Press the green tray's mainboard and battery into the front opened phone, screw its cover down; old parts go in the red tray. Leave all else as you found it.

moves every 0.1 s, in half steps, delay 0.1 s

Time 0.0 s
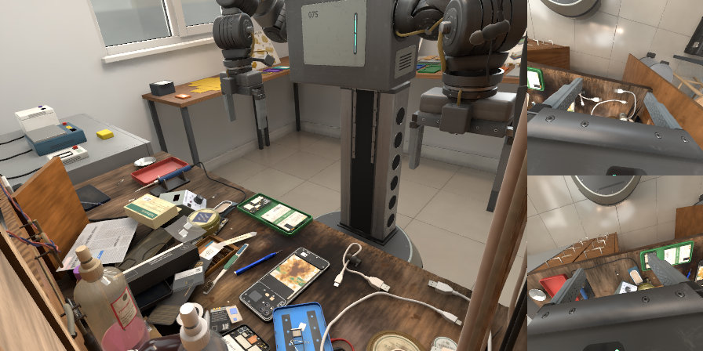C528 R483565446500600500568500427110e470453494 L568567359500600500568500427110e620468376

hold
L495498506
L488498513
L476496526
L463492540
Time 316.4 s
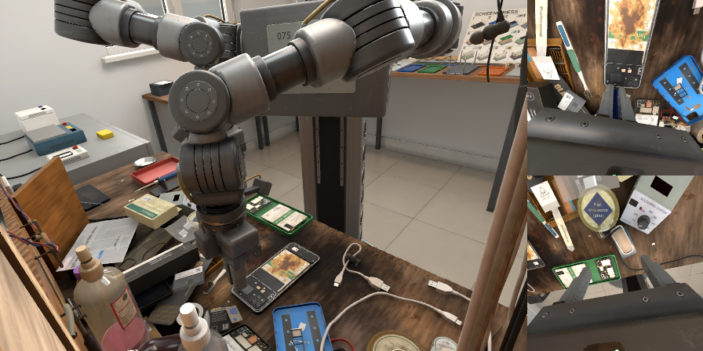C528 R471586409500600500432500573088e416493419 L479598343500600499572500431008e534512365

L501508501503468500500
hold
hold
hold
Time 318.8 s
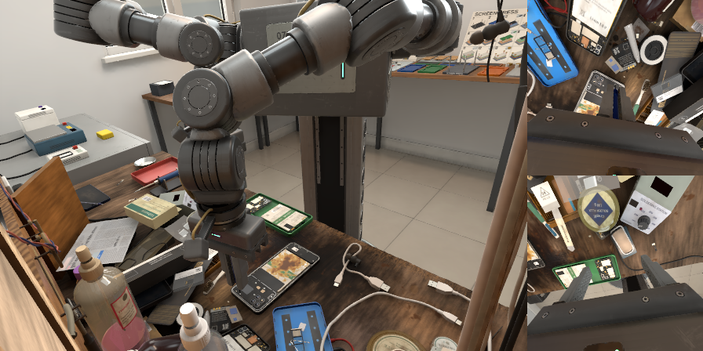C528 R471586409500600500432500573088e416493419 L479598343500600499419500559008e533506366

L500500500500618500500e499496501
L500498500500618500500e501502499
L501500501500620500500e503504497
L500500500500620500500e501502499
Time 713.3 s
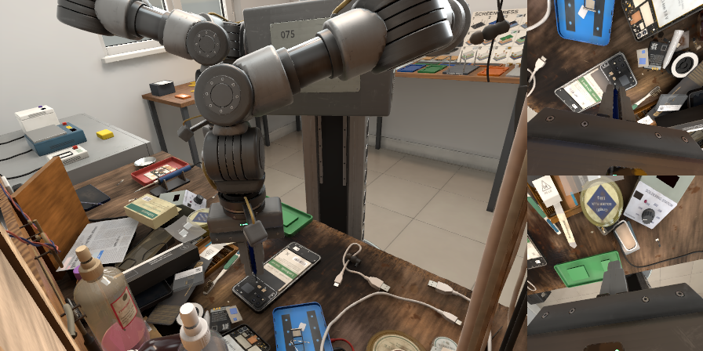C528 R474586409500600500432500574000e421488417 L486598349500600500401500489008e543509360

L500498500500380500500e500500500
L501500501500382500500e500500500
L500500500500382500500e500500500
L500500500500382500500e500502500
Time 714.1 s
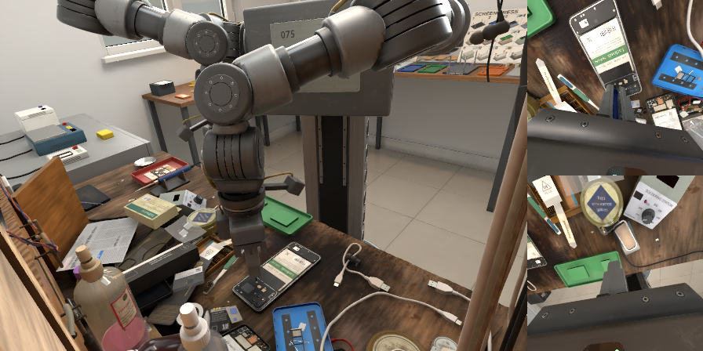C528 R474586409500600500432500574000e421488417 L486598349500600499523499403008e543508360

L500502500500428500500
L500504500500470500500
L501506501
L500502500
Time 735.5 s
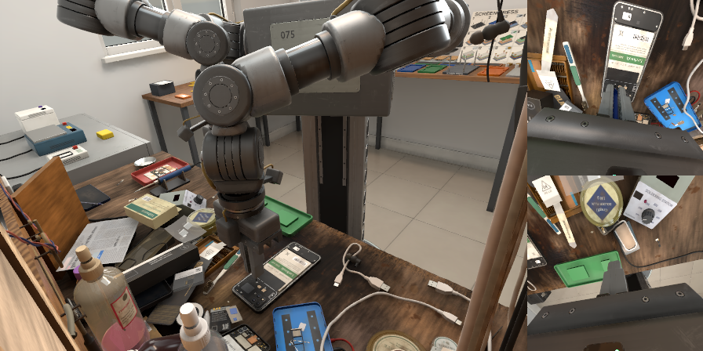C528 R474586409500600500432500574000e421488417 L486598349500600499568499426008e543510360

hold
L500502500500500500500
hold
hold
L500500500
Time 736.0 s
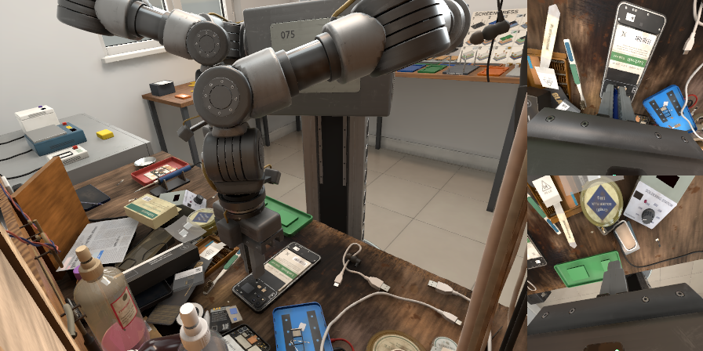C528 R474586409500600500432500574000e421488417 L486598349500600499569499428008e543510360

L500498500
hold
hold
L500502500
L499504499
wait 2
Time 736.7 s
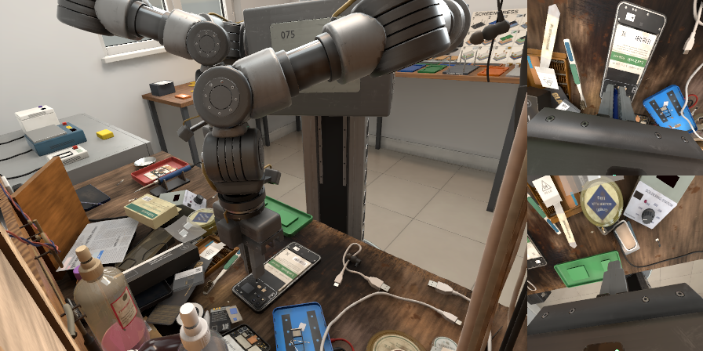C528 R474586409500600500432500574000e421488417 L486598349500600499569499428008e543510360

hold
L500504500500508500500
L500504500500516500500
L500506500500522500500e499494501
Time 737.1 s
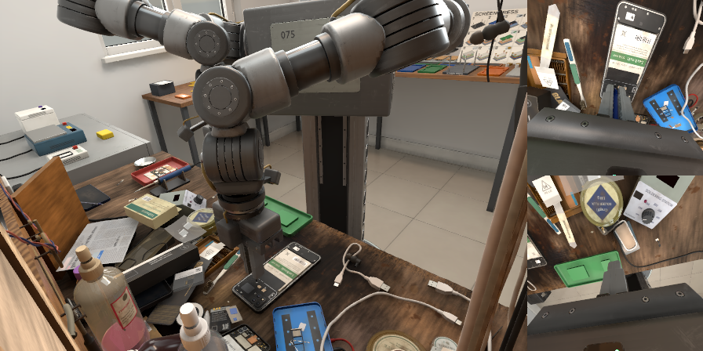C528 R474586409500600500432500574000e421488417 L486598349500600500567500425008e542510360

L500506500500528500500
L500506500500558500500
L500506500500590500500
L500506500500610500500e495472509
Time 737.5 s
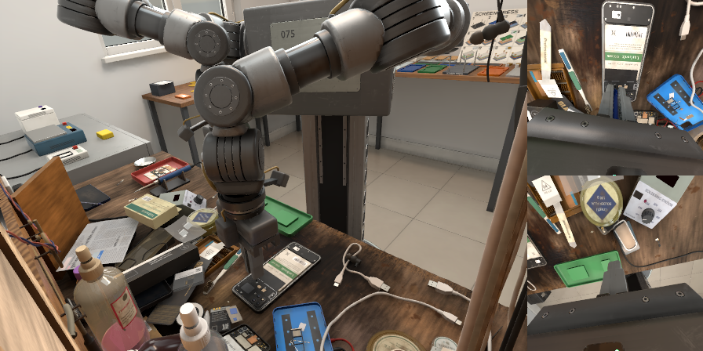C528 R474586409500600500432500574000e421488417 L486598349500600500540500408008e542507361

L500506500500612500500
L500506500500612500500
L500506500500614500500
L501506501500614500500e495488506
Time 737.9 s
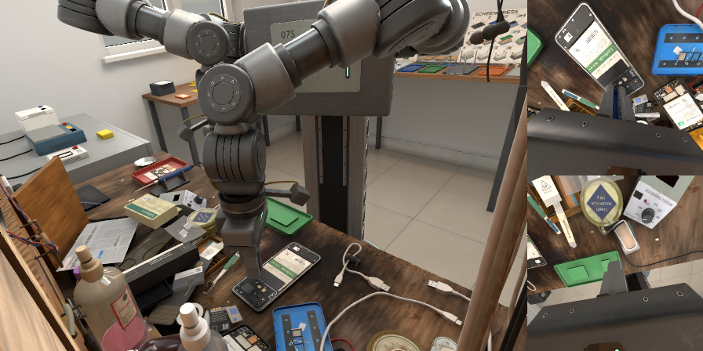C528 R474586409500600500432500574000e421488417 L486598349500600500473500404008e541503362

L501506501500612500500e499498501
L500506500500612500500e497506500
L500506500500614500500e497506500
L499506501500614500500e500502500
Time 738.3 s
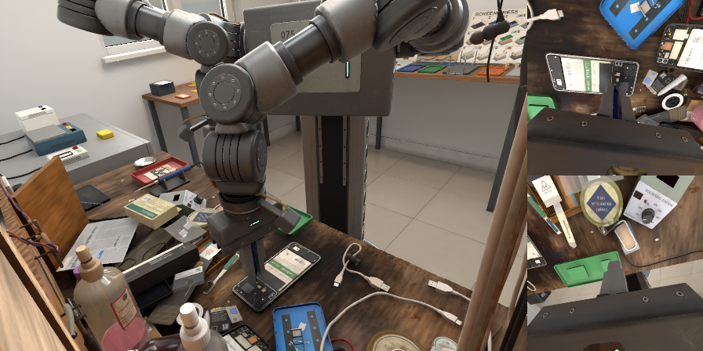C528 R474586409500600500432500574000e421488417 L486598349500600500413500451008e541501363

L500506503500606500500e501504499
L500506503500568500500
L500506500500528500500
hold
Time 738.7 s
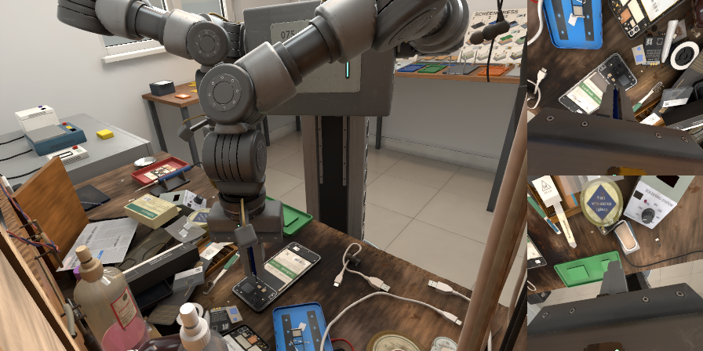C528 R474586409500600500432500574000e421488417 L486598349500600500402500518008e541501363

hold
hold
L500506503500548500500e497504500
L500506503500594500500e499506499
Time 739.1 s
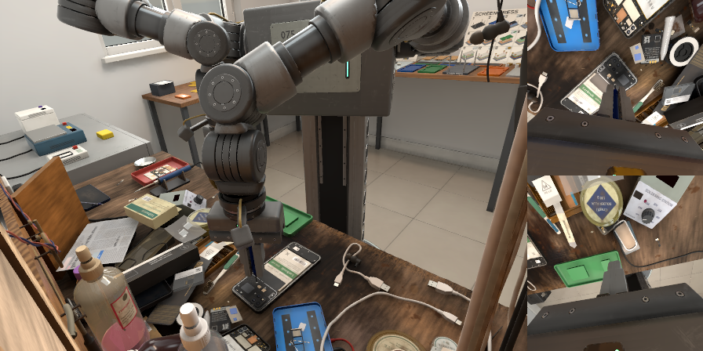C528 R474586409500600500432500574000e421488417 L486598349500600500402500519008e541501363

L500506500500616500500e496502502
L500506500501620499500e499502501
L501506501501620499500e500504500
L501506501500620500500e500508497
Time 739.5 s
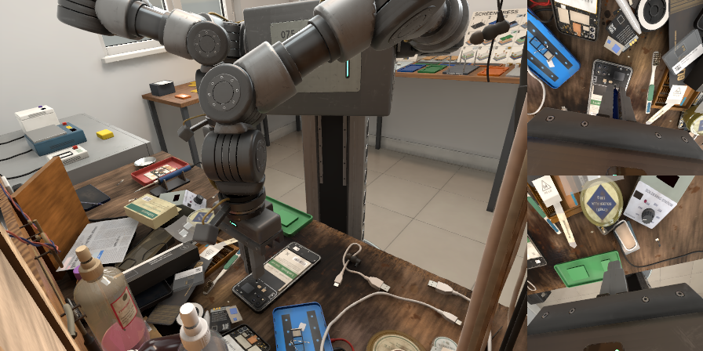C528 R474586409500600500432500574000e421488417 L486598349500600500440500580008e540501364

L501506501500622500500e501502499
L501506501500620500500e497504500
L500506500501620499500e499502501
L500506500501620499500e496504502
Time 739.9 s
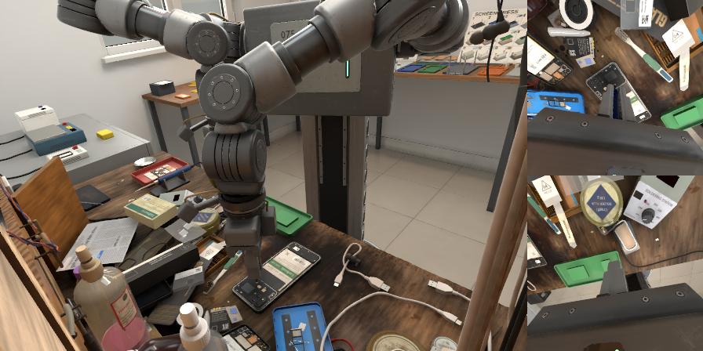C528 R474586409500600500432500574000e421488417 L486598349500600499519501598008e541501363

L500506500501620499500e501506499
L501506501500612500500
L501506501500574500500
L501506501500530500500
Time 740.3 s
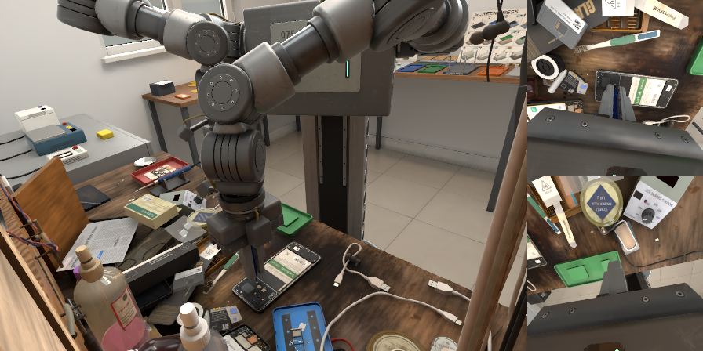C528 R474586409500600500432500574000e421488417 L486598349500600500585500552008e540501364

hold
hold
L501502501
L500498500501492499500
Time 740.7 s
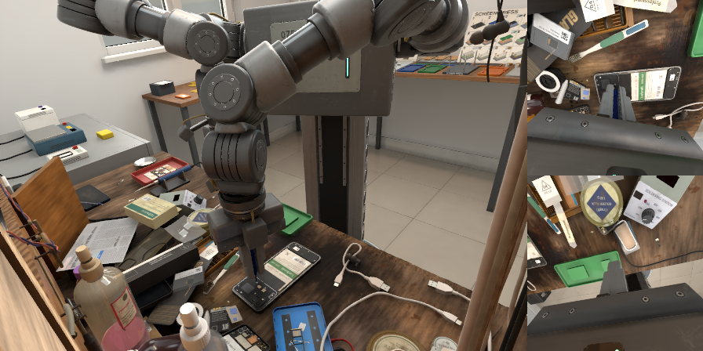C528 R474586409500600500432500574000e421488417 L486598349500600499591501541008e540500364

L500496500501454499500
L500496500500412500500
L501498501500388500500
L501500501500382500500
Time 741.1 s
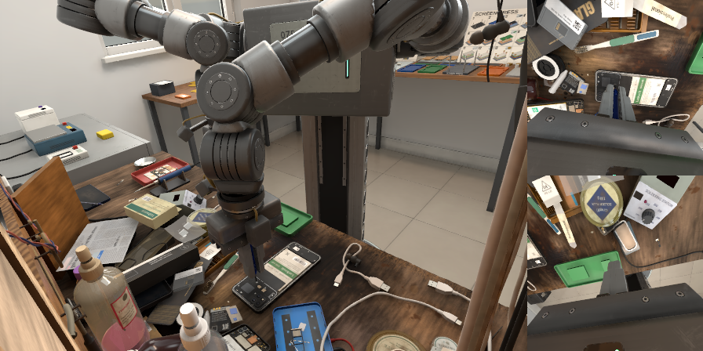C528 R474586409500600500432500574000e421488417 L486598349500600500567500574008e541503362

L500500500500382500500
L500500500500382500500
L500502500500382500500e501520496
L500500500500380500500e503508497
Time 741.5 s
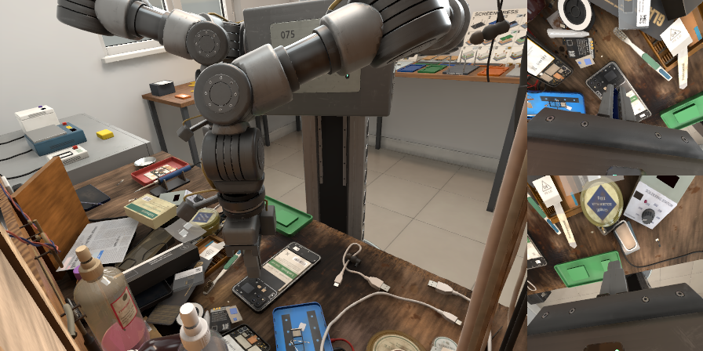C528 R474586409500600500432500574000e421488417 L486598349500600500500500600008e542508361

L500500503500382500500e501504499
L501500501500382500500e500498500
L500500500500384500500e499496501
L500498500500382500500e500500500
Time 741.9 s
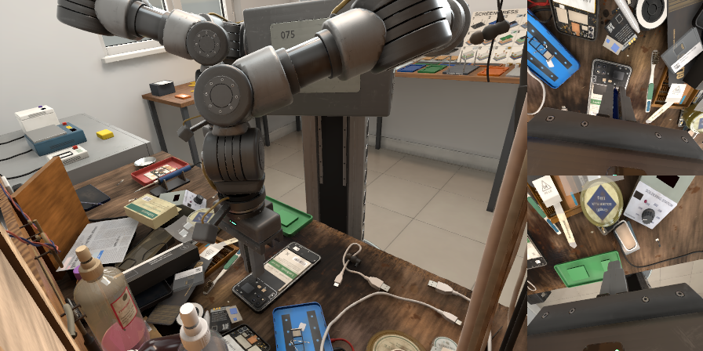C528 R474586409500600500432500574000e421488417 L486598349500600500425500566008e543509360

L500500500500382500500e501504499
L500500500500382500500e500500500
L500500500500384500500e500498500
L500500500500380500500e500500500
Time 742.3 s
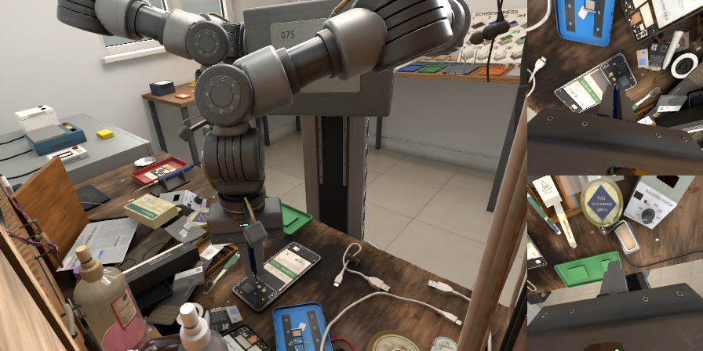C528 R474586409500600500432500574000e421488417 L486598349500600500401500489008e543509360

L500500500500380500500e500500500
L500500500500382500500e499498501
L500498500500382500500e500500500
L500498500500380500500e500500500
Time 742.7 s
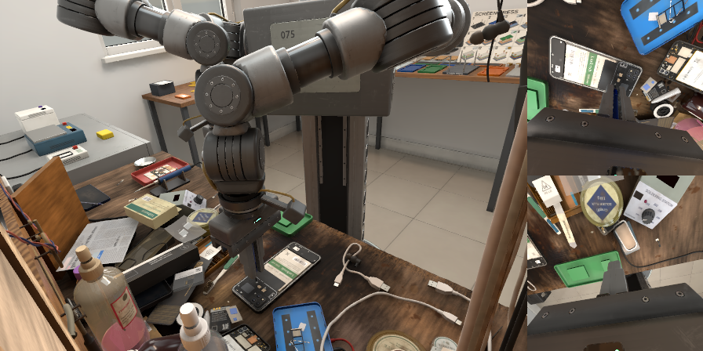C528 R474586409500600500432500574000e421488417 L486598349500600500442499418008e543509360

L500500500500380500500e499498501
L500500500500380500500e499498501
L501500501500382500500e500502500
L501500501501390501500
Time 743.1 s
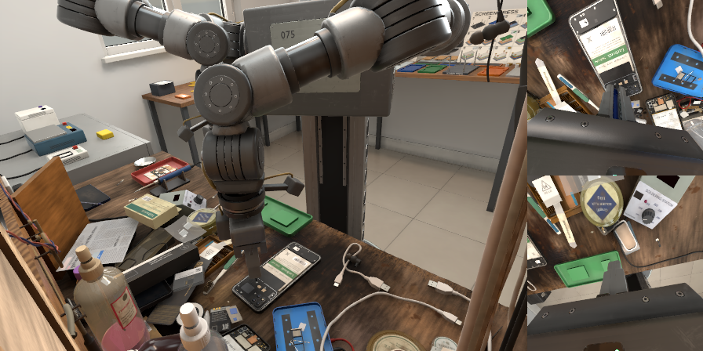C528 R474586409500600500432500574000e421488417 L486598349500600499523499403008e542508361

L500504500501430501500
L500506500500472500500
L500504500500494500500
hold
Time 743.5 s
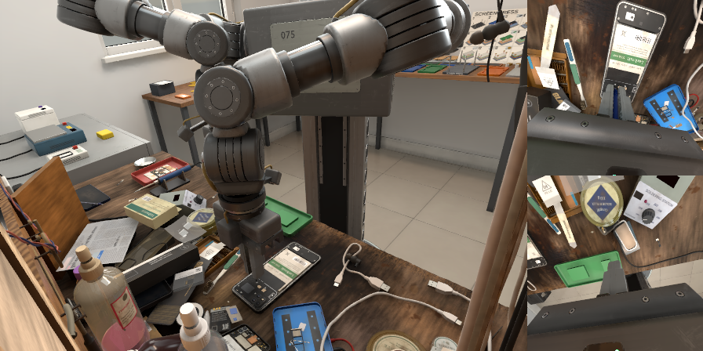C528 R474586409500600500432500574000e421488417 L486598349500600500569500428008e543511360

hold
hold
L500504500500508500500
L500504500500516500500
L500506500500522500500
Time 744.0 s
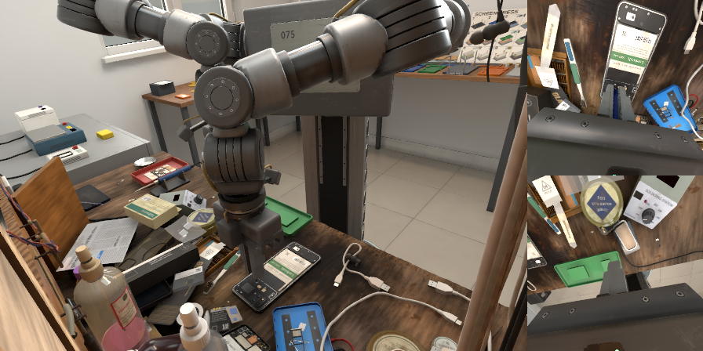C528 R474586409500600500432500574000e421488417 L486598349500600500568500427008e543511360

L500506500500532500500e497490503
L500506500500566500500
L500506500500602500500
L500506500499622499500
